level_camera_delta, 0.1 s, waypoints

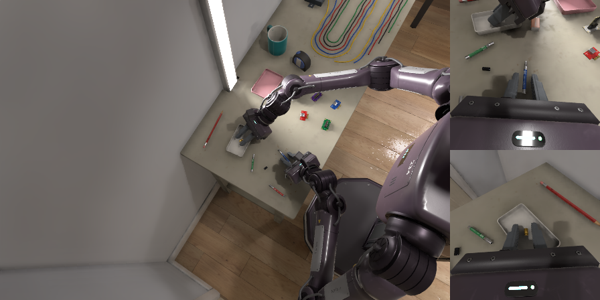R -92 1123 420, -68 65 -35, -46 0 89, 24. L 74 1127 340, -46 67 59, 79 1 61, 24. Camera 1145, -13 94 32, 99 14 0

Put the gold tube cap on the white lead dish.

R506470503500500501500 L503470495500500499500
